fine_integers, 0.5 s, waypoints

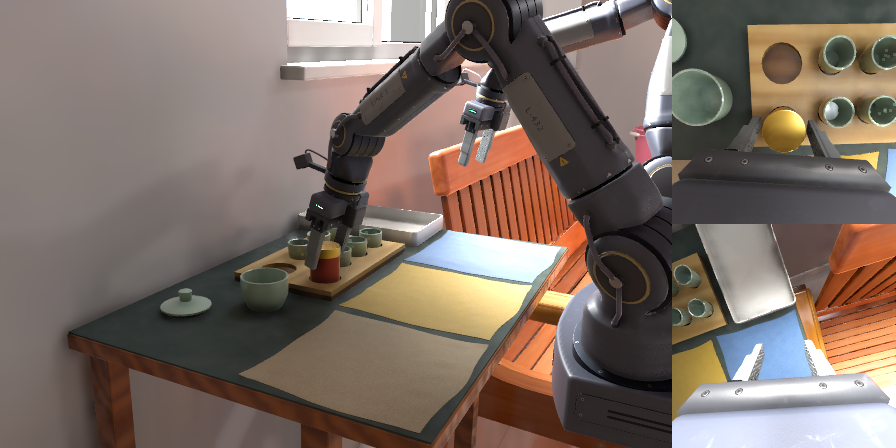R 437 -309 182, 25 -6 -97, -25 -97 -1, 58. L 566 95 60, 29 -3 -96, -11 -99 0, 66. Base. Camera 31 1024 411, 47 -84 -27, -87 -49 0
43736,-30878,18243,30640,-3920,4062,5790,56606,9519,5950,30907,-1672,4554,6619,0,0,0

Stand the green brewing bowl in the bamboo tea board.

43720,-30868,18259,30639,-3921,4067,5790,56043,11601,10769,30872,-1963,4550,7819,-3,2,0
